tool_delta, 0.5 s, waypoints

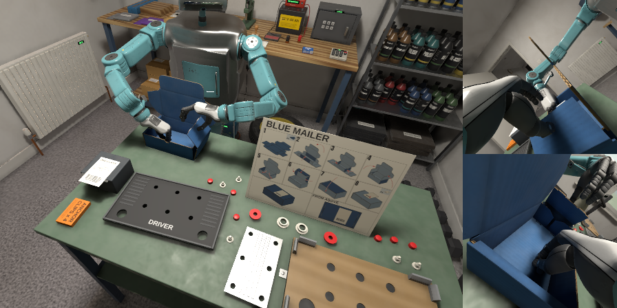R -240 705 769, 4 100 8, 95 -1 -32, 0, tips 12 53 121, 19 48 123, 5 41 118. L -114 579 742, -55 83 12, 81 56 -18, 53, tips 15 -14 124, 21 -81 126, 4 -82 125. Base. Camera 1540, 4 70 71, 100 -6 0

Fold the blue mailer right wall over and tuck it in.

R496496514502500500500t506517491i500490495m499501502 L499609453497495491501t500500500i500500500m500500500 B500500500
